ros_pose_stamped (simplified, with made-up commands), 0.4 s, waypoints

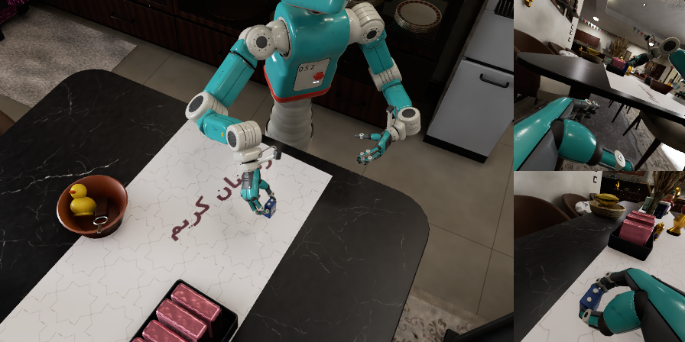R 449 -239 854, 38 53 -76, 69 -71 -14, 21, tips 10 14 82, 15 46 83, 4 45 82, -6 27 39, -13 26 36. L 288 77 756, -34 -91 -25, -93 36 -3, 63, tips 10 8 81, 14 -69 82, 3 -70 83, -8 -70 80, -19 -69 68. Camera 976 -465 1758, -56 20 -81, 31 95 2
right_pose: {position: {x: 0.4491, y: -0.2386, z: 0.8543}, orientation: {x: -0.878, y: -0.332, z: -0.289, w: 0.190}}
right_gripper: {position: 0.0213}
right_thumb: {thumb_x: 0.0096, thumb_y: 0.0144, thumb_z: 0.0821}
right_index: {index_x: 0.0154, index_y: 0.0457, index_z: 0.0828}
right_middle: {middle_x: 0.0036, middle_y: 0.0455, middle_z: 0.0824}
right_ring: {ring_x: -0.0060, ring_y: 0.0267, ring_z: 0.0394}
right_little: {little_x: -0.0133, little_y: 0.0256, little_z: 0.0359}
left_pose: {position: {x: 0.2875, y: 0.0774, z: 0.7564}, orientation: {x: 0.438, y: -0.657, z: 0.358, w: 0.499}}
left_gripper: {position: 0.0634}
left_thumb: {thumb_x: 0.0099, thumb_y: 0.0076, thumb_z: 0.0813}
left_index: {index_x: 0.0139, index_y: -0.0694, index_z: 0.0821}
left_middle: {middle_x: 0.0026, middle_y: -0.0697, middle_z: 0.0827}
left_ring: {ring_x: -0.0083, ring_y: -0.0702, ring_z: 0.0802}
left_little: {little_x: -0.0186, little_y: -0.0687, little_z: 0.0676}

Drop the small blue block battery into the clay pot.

right_pose: {position: {x: 0.4418, y: -0.2547, z: 0.8645}, orientation: {x: -0.887, y: -0.307, z: -0.294, w: 0.178}}
right_gripper: {position: 0.0065}
right_thumb: {thumb_x: 0.0121, thumb_y: 0.0331, thumb_z: 0.0761}
right_index: {index_x: 0.0144, index_y: 0.0354, index_z: 0.0800}
right_middle: {middle_x: 0.0033, middle_y: 0.0362, middle_z: 0.0788}
right_ring: {ring_x: -0.0070, ring_y: 0.0267, ring_z: 0.0374}
right_little: {little_x: -0.0129, little_y: 0.0256, little_z: 0.0357}
left_pose: {position: {x: 0.2877, y: 0.0773, z: 0.7563}, orientation: {x: 0.438, y: -0.657, z: 0.357, w: 0.499}}
